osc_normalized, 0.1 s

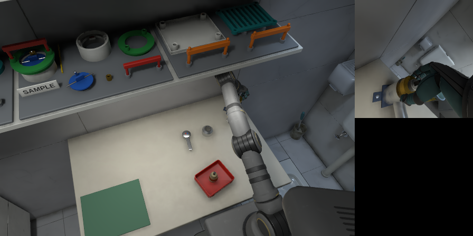R 628 -182 110, 0 0 -100, 2 -100 0, 44, tips 14 10 105, 19 67 106, 3 66 106. Base. Camera -10 374 1053, 54 -21 -81, -34 -94 1

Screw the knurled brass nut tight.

[0.000, 0.000, 0.000, -0.001, 0.000, 0.204, -0.27, -0.003, -0.013, 0.000, 0.000, 0.017, 0.000, 0.003, 0.019, 0.000, 0.000, 0.000, 0.000]
